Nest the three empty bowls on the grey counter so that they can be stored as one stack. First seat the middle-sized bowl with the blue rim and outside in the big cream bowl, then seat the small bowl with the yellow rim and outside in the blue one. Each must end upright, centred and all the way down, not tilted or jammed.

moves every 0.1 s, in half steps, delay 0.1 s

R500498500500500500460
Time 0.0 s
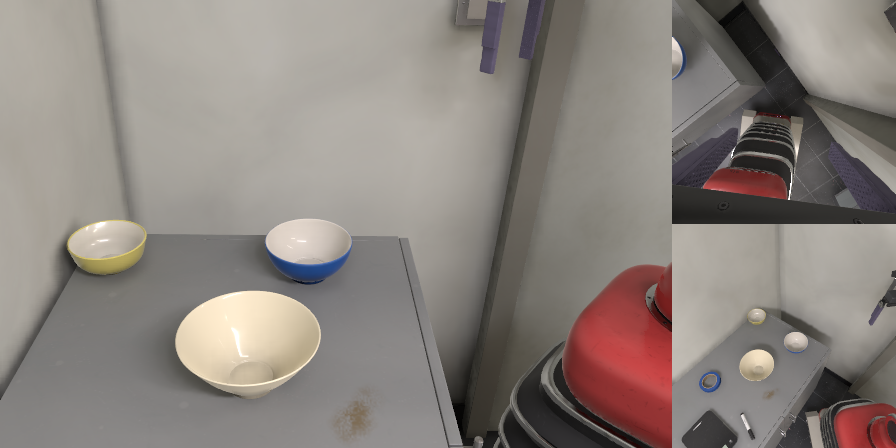C531 R579579524500600499568501573128

R487506491500498502460
R469516482502494502460
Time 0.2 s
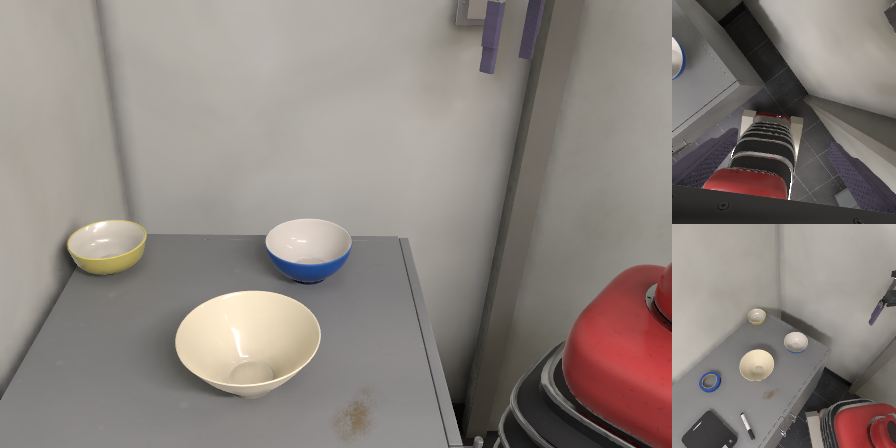C531 R578579523500600499568501573128

R447530469503490505500
R427542457505488507464
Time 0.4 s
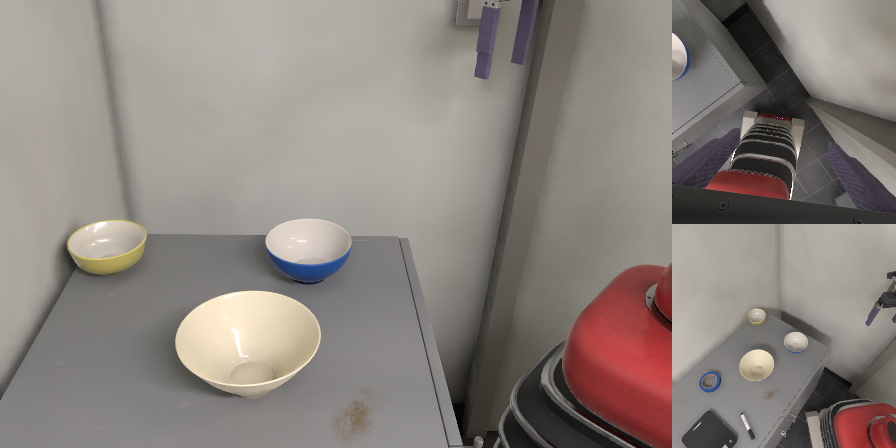C531 R576581522499600500567501575122

R416548450504486509500
R411550447504484509500
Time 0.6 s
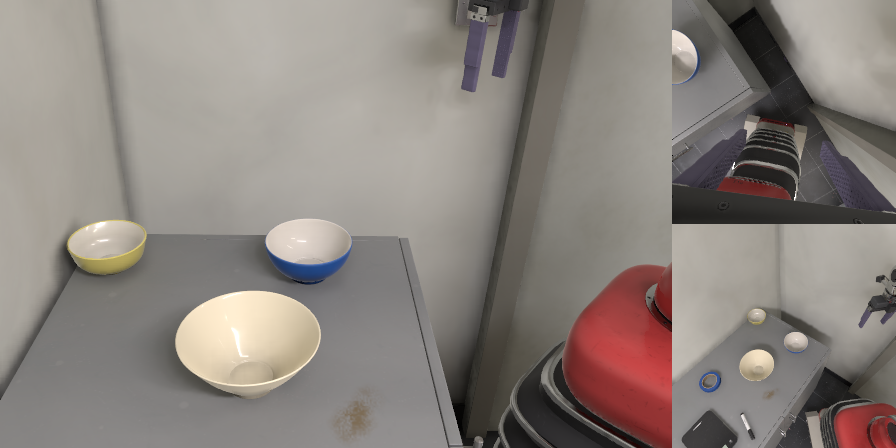C531 R566587516496600502562501578099

R411550447504484511500
R411550447504484511500
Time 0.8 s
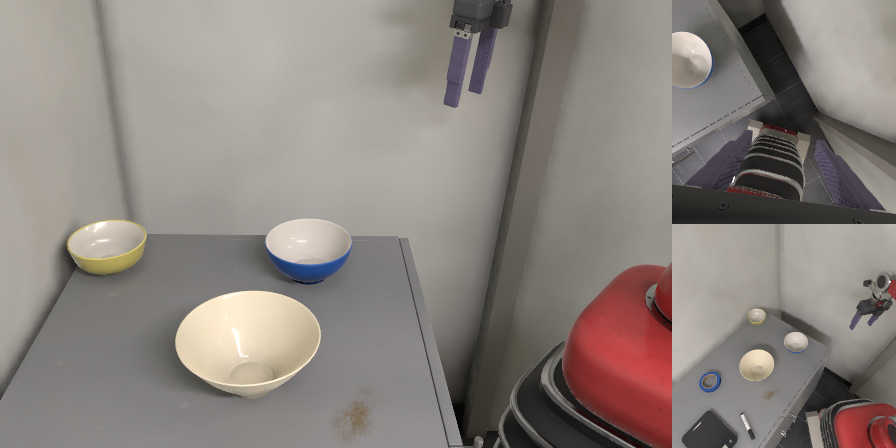C531 R556593510493600503557501582086

R411550447504484511500
R411552447504484509500
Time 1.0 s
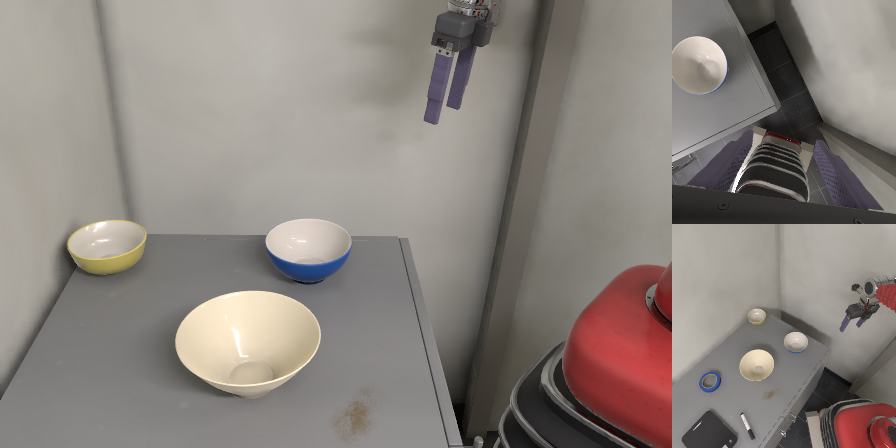C531 R547598504490599504552502585086

R413550448504484509500
R410550449504484511500
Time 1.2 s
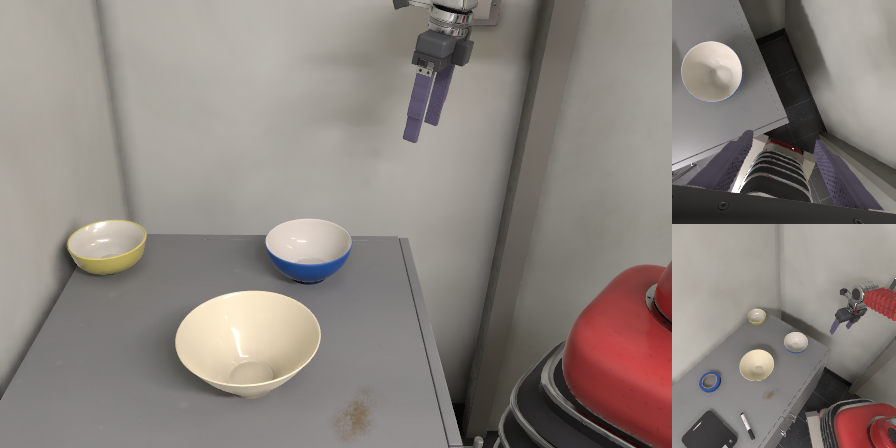C531 R537604498487599505547502588086

R411550447504484511500
R411550447504484511500
